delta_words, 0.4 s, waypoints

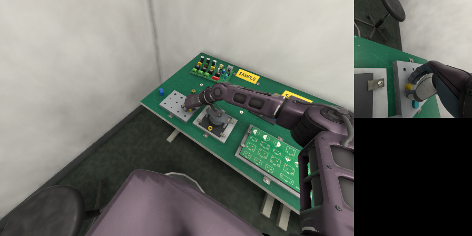R 66 477 360, -1 94 34, -100 0 -3, 21, tips 13 23 105, 20 56 106, 5 56 105, -8 34 55, -18 33 50. Base. Camera 1261, 0 84 54, 100 0 0

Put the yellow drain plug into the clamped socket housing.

R right 1 down 2 tipaway 0 close 21t500505500i500491500m500492500r500500500l500500500 B500500500
